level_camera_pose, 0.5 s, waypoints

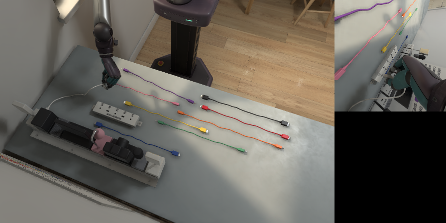R -296 917 563, -54 68 -49, 81 26 -53, 0, tips 17 35 124, 16 56 125, 6 45 63, -10 44 55, -22 41 51. Base. Camera 1797, -1 90 43, 100 1 0
R426729391446568451581526447000t500500500i500500500m500500500r500500500l500500500 B500500500

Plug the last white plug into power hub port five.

R419733376471564429593501463000t501511496i502487495l501499501
